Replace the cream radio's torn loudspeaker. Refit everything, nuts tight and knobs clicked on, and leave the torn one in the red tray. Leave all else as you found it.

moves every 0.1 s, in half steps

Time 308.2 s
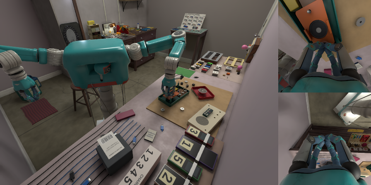C538 R357607378500600500599500516005t500491624i509500624m500509623r491500623e294555413 L541632416500600499590499457005t500509623i509500623m500490623r491500623e565566483

L501510502500624500500
L501510502500624500500m500501500e499496498
L501510502500624500500
L501510502502622499500
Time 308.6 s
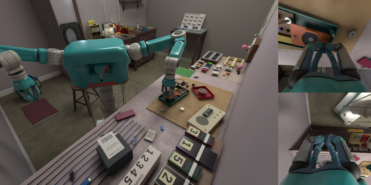C538 R357607378500600500599500516005t500491624i509500624m500509623r491500623e294555413 L541633416500600499511499401005t500509623i509500623m500490623r491500623e565565483

L501510502502622499500
L501510502500624500500
L501510502500624500500r500500501
L501510502500624500500
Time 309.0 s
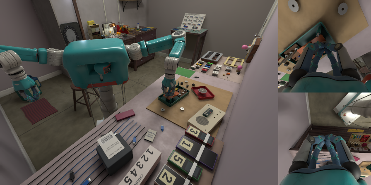C538 R357607378500600500599500516005t500491624i509500624m500509623r491500623e294555413 L541633416500600499429500429005t500509623i509500623m500490623r491500623e565566483

L501510502502624499500
L501512502502622499500
L501512502500622500500t500500499m500501500
L501512502500624500500
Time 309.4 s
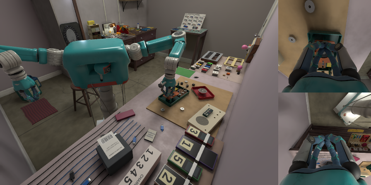C538 R357607378500600500599500516005t500491624i509500624m500509623r491500623e294555413 L541633416500600500401500511005t500509623i510500623m500491623r491500623e565566483

L501512502500624500500
L501510502500624500500
L501510502500622500500t500500501r499500500e500498500
L501510502500622500500i499500500m500501500e499500494
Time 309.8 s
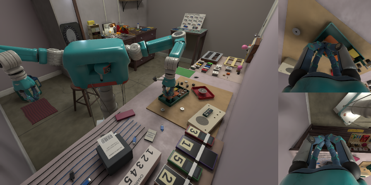C538 R357607378500600500599500516005t500491624i509500624m500509623r491500623e294555413 L542633416500600499447501585005t500509623i510500623m500491623r491500623e565566483

L501510502502624499500e501500497
L501508502502616499500
L501500502500574500500
L501490502500520500500
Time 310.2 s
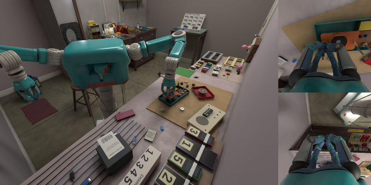C538 R357607377500600500599500516005t500491624i509500624m500509623r491500623e294555413 L542633416500600500520500598004t500509623i509500623m500491623r490500623e565566483

L501488502500456500500
L498492501500406500500
L498496501500384500500m500499500
L500498500500380500500
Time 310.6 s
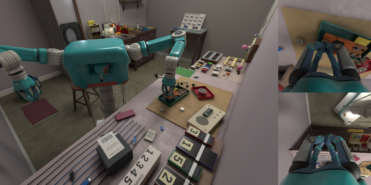C538 R357607377500600500599500516005t500491624i509500624m500509623r491500623e294555413 L542631416500600500465500594005t500509623i509500623m500491623r490500623e565565483

L501498502500378500500
L499498503501378502500
L499498503501378502500
L500498500500378500500
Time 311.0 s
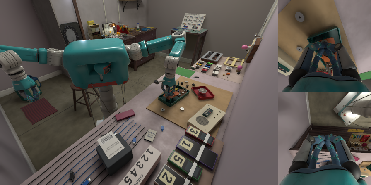C538 R357607377500600500599500516005t500491624i509500624m500509623r491500623e294555413 L542631416500600500405500531005t500509623i509500623m500490623r490500623e565566483

L500498500500380500500
L498498501500380500500
L499498503500378500500
L501498502500378500500
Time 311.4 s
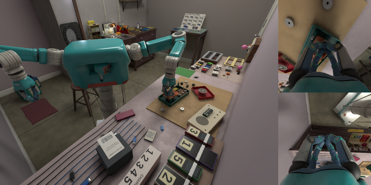C538 R357607377500600500599500516005t500491624i509500624m500509623r491500623e294555413 L541631416500600500417501445005t500509623i509500623m500490623r490500623e565566483

L501498502500378500500e498492501
L500498500500380500500
L498496501498380501500
L499498503500378500500
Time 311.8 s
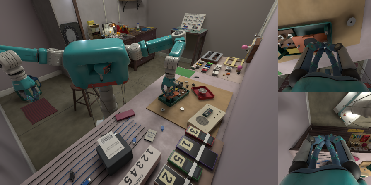C538 R357607377500600500599500516005t500491624i509500624m500509623r491500623e294555413 L542631416500600500491500400005t500509623i509500623m500490623r490500623e565565483

L501498502500378500500
L500498500500378500500
L500498500500378500500
L498498501501380502500
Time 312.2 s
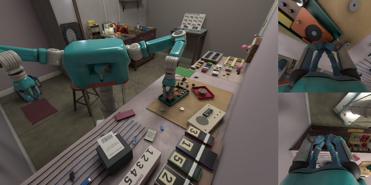C538 R357607377500600500599500516005t500491624i509500624m500509623r491500623e294555413 L542631416501600500573499432005t500509623i509500623m500490623r490500623e565565483

L498498501499380503500
L501498502500378500500
L501496502500378500500
L500496500500380500500
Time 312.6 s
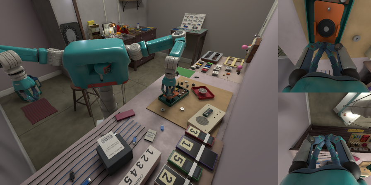C538 R357607377500600500599500516005t500491624i509500624m500509623r491500623e294555413 L542631416500600500599500514005t500509623i509500623m500490623r490500623e565565483

L498498501500378500500
L498498501501386502500
L501498502501428502500
L501498502500474500500
